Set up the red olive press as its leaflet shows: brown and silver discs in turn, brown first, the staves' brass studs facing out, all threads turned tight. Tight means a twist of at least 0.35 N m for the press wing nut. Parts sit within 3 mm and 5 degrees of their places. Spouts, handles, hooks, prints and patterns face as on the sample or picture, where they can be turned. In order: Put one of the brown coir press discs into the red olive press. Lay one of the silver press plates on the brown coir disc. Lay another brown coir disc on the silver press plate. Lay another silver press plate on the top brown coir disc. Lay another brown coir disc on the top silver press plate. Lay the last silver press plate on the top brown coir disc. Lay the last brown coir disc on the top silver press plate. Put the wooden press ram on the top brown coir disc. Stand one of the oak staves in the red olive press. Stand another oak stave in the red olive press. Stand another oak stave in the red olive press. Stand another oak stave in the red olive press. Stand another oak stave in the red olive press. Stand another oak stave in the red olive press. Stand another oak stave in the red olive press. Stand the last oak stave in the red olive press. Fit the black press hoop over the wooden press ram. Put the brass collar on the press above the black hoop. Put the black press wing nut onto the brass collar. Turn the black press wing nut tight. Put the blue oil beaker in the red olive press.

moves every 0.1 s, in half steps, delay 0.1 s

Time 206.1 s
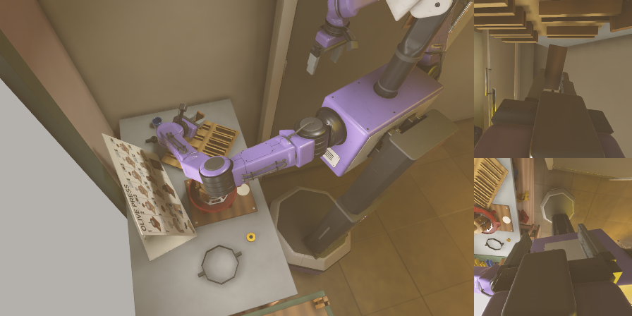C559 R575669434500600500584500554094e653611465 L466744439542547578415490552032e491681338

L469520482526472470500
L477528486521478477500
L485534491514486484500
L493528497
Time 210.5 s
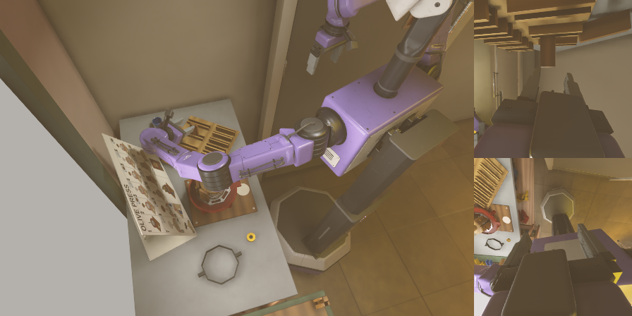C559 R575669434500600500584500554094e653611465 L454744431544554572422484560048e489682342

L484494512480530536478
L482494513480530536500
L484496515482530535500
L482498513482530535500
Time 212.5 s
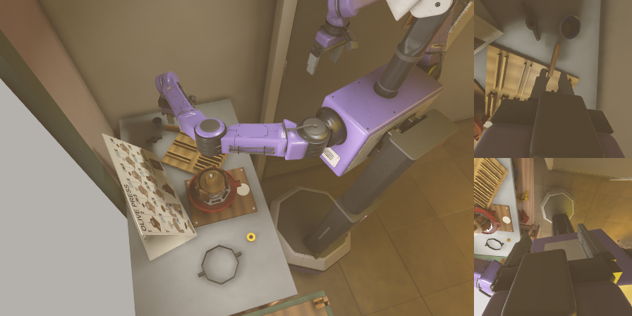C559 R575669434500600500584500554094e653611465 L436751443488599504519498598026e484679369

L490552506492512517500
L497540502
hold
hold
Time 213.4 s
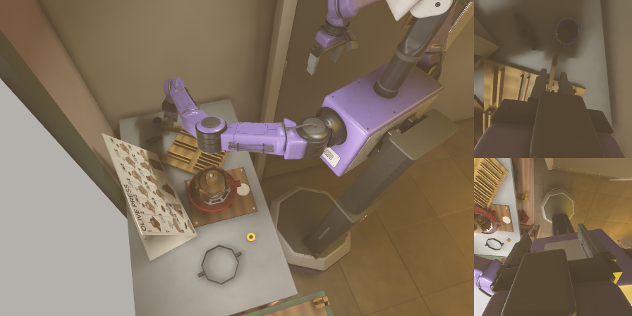C559 R575669434500600500584500554094e653611465 L435760444479598501526505596026e485681373

L503536498
L502536499
L500524500
L500512500
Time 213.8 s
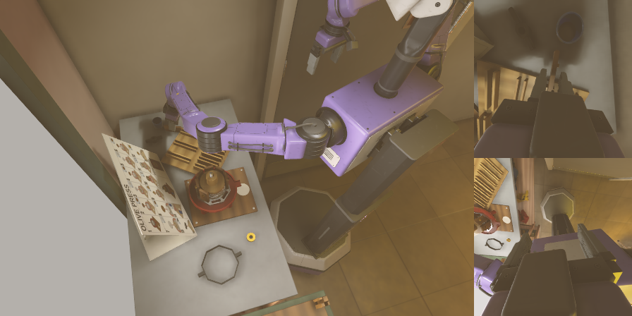C559 R575669434500600500584500554094e653611465 L435765443479598501526505596026e485683374

hold
L502500499500500500474
hold
hold
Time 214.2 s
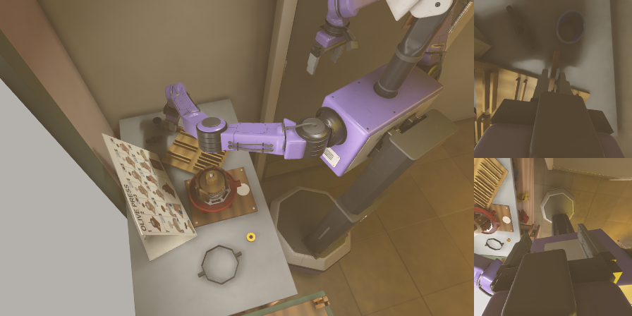C559 R575669434500600500584500554094e653611465 L435766443479598501526505596008e485683374

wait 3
L498486501e499502498
L497474502e500496493
L494462502e498492494
L496462500e499490491
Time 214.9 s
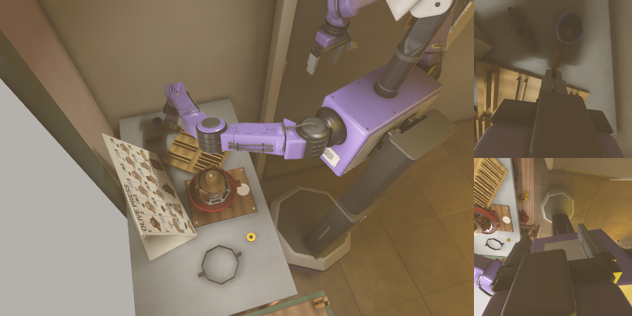C559 R575669434500600500584500554094e653611465 L435764444479598500526505596008e485683374

L496472500
L498484501
hold
L501498502
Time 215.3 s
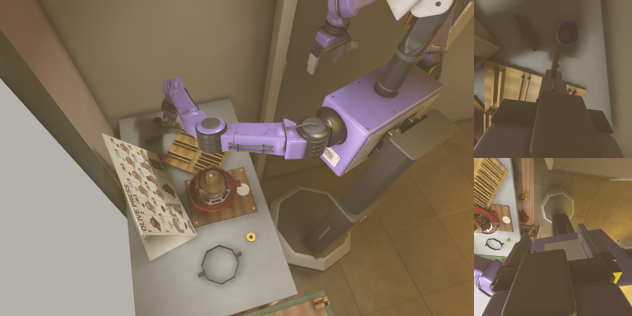C559 R575669434500600500584500554094e653611465 L434759443479598501526505596008e485682373

hold
hold
L502498496502508499500
L502496492503516498500
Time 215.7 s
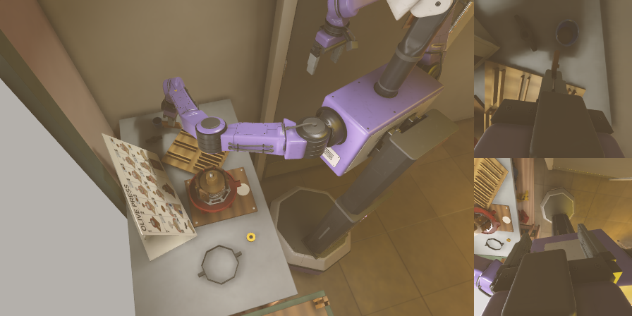C559 R575669434500600500584500554094e653611465 L434759444479598501526505596008e485682373

L502494489503524498500
L501492487503528498500
L504490483505534497500
L504490481505542497500
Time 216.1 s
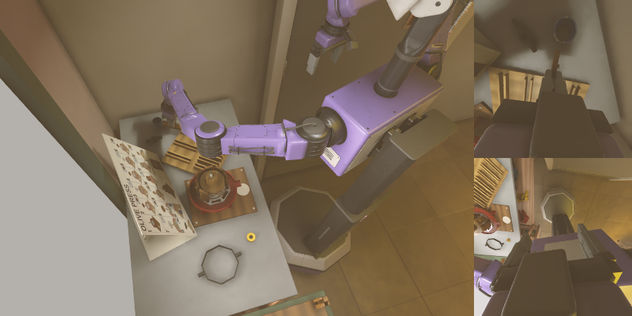C559 R575669434500600500584500554094e653611465 L434758442480598505539503592008e485682369

L505488478506546494500
L507488477506548494500
L507488477506548494500
L508490479507550496500
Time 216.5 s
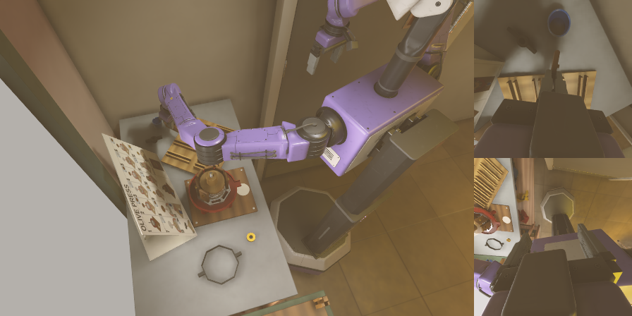C559 R575669434500600500584500554094e653611465 L435756438486598513562498579008e485681362

L509490480507550496500
L508490479507548496500
L508490479507548496500
L509490480507548496500
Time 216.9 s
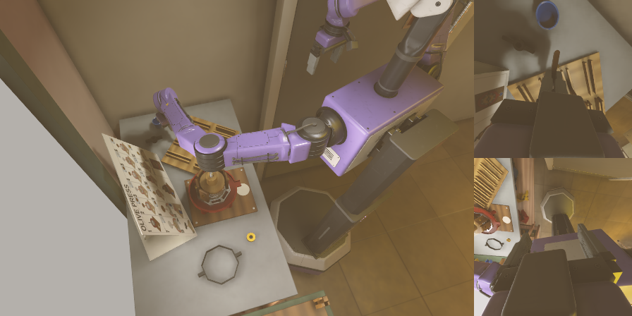C559 R575669434500600500584500554094e653611465 L436755435493598520581494558008e485680356

L509490480507550496500e505506478
L510490479507550496500
L510490479507550496500
L510490479507548496500
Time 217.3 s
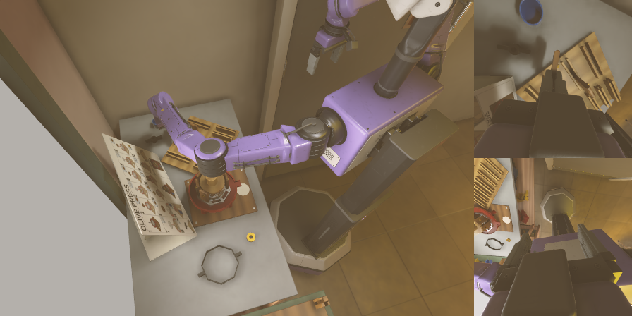C559 R575669434500600500584500554094e653611465 L438753431502597525594490532008e486681352

L510490482507548496500
L510492479506548494500
L510492482507550496500
L512492481507550496500
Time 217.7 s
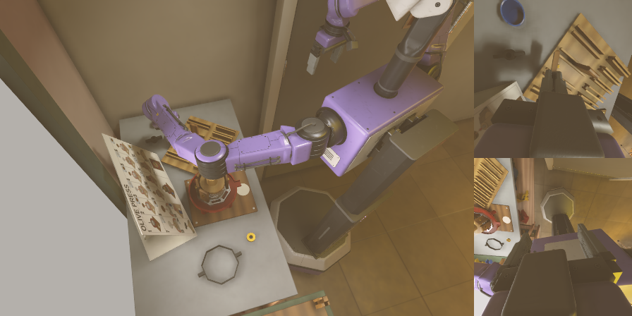C559 R575669434500600500584500554094e653611465 L440751428512596527599487504008e486681351

L511492484507550496500
L513492483507548496500
L514494484506548494500
L514494484507548496500
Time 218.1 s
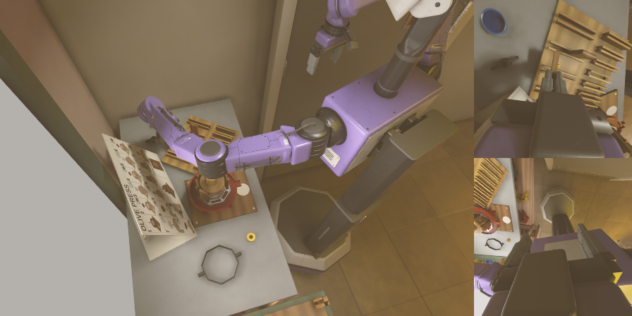C559 R575669434500600500584500554094e653611465 L442750425522594526596485474008e486681351

L512494485507550496500
L512494485507550496500
L513496487507550496500
L514496489507548496500e500512514
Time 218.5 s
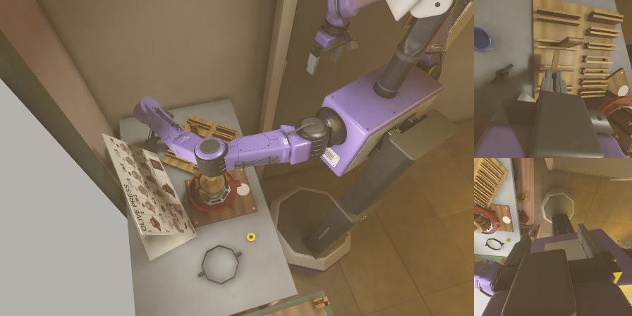C559 R575669434500600500584500554094e653611465 L444749422531593522584484448008e486681353

L514498489507548496500
L517498489506548494500
L515500490506548494500
L516500492507548496500
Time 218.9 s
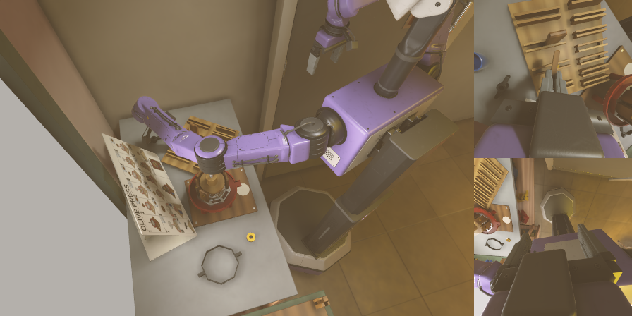C559 R575669434500600500584500554094e653611465 L446749420539591515565485426008e485683356

L516500495507550496500
L517500497507550496500
L518502498507550496500
L518504498507548496500
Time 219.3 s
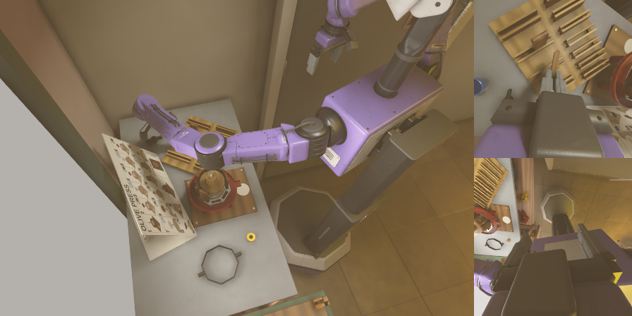C559 R575669434500600500584500554094e653611465 L449749419545589507540487410008e485684360

L518506498507548496500
L515506498505548497500
L515506498505548497500
L516506499507550496500
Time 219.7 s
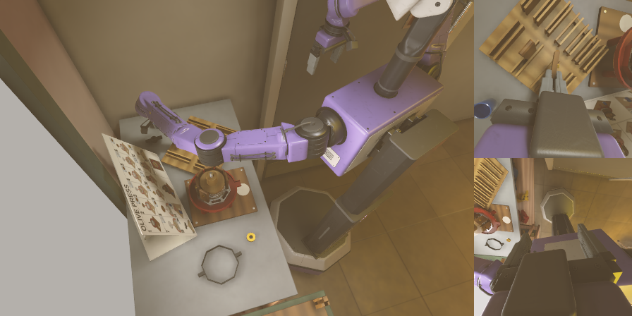C559 R575669434500600500584500554094e653611465 L451750419547588497513490401008e485684363

L516508499507550496500
L516510499507550496500e502514515
L515512498507548496500
L515516498507546496500
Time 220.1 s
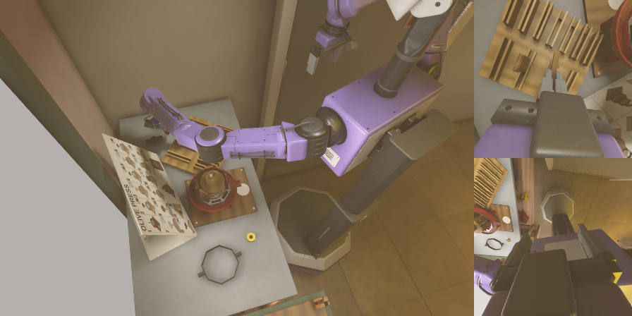C559 R575669434500600500584500554094e653611465 L454752419547587487484494402008e485685367

L512524497505538497500
L509530499503528498500
L503524498502516499500
hold
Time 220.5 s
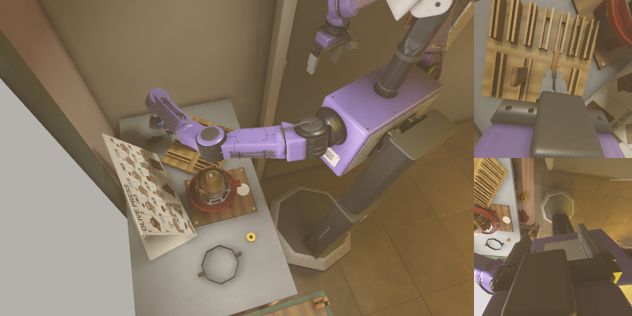C559 R575669434500600500584500554094e653611465 L456756419545587479463497407008e485688369

hold
hold
hold
L500508500
L498516501
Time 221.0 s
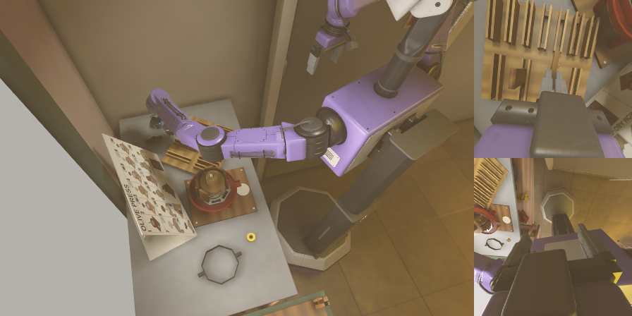C559 R575669434500600500584500554094e653611465 L456757418545587479461497408008e485689369

L498524501
L498526501
L500526500
L500522500
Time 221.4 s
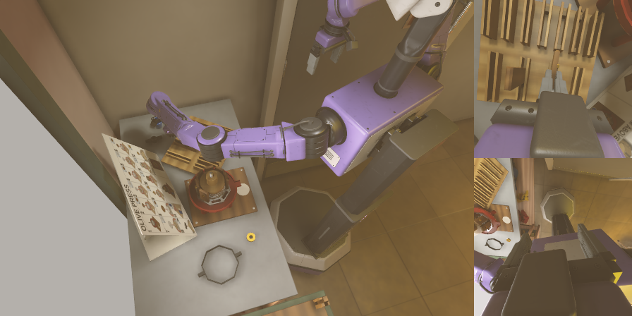C559 R575669434500600500584500554094e653611465 L456761418545587479461497408008e486690371

L500516500
hold
hold
hold
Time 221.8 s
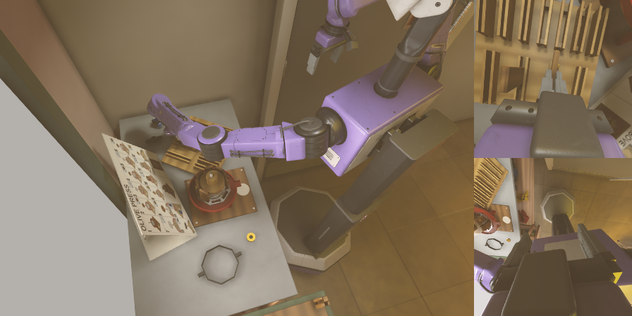C559 R575669434500600500584500554094e653611465 L456763418545587479461497408008e486691372

L502500499502500499512
hold
hold
L500500500
hold
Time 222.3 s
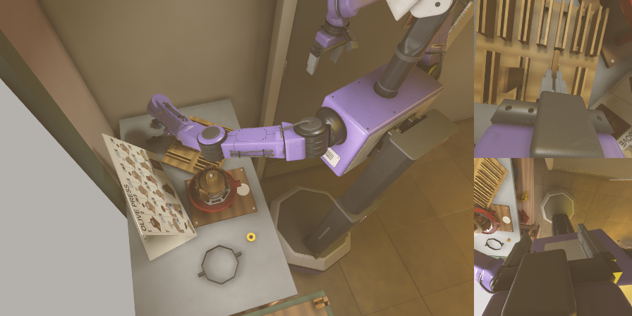C559 R575669434500600500584500554094e653611465 L456763418545587479461498408010e486691371

hold
L500494500
L500484500
L500466500
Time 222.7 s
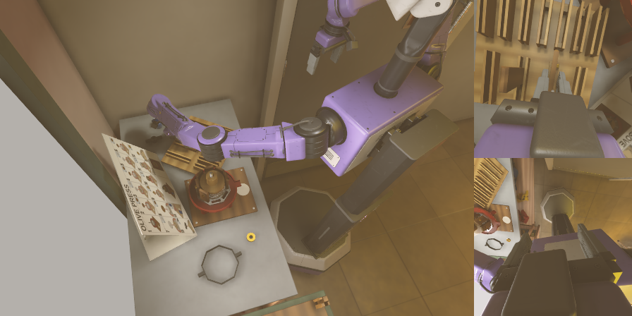C559 R575669434500600500584500554094e653611465 L456763418545587479461498408020e486691371

L500444500
L500436500
L500442500
L502462499
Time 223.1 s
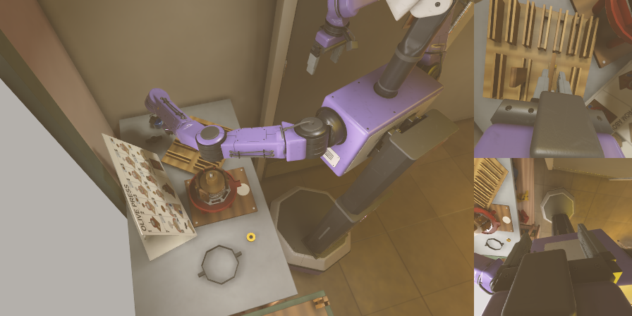C559 R575669434500600500584500554094e653611465 L455754418545587479461498408020e485688369

hold
L502494499
L501498502500500500500
hold
hold
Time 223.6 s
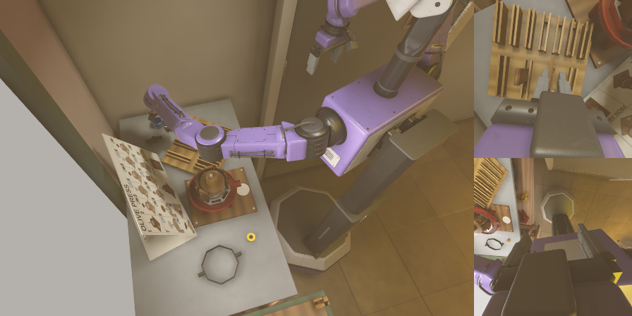C559 R575669434500600500584500554094e653611465 L456751418545587479461498408020e485686368

L500500500
hold
B496500505
B486500516
B476499529
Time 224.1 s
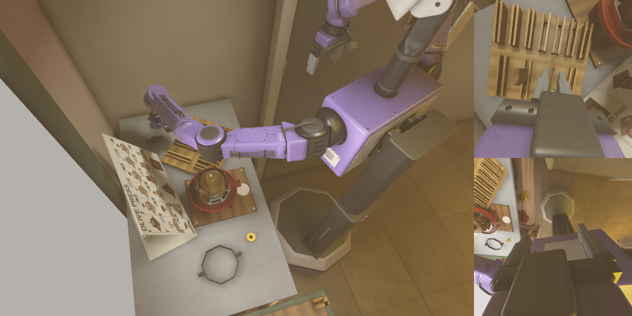C559 R575670434500600500584500555094e653611464 L456751417545587479462498408020e485686367

L504496491 B475499532
B485500522
L500500500
hold
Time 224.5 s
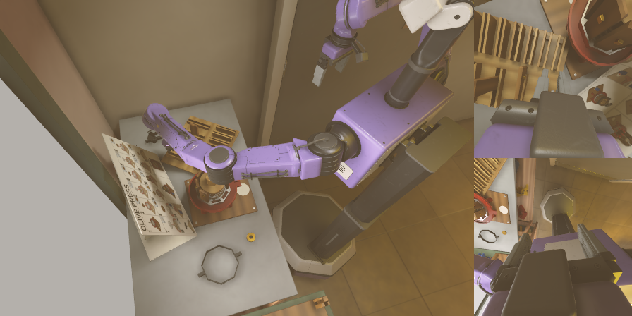C559 R577669421500600501580500561094e652611460 L459750396546587484469499405020e492685351

L495506518497500499500
hold
hold
hold
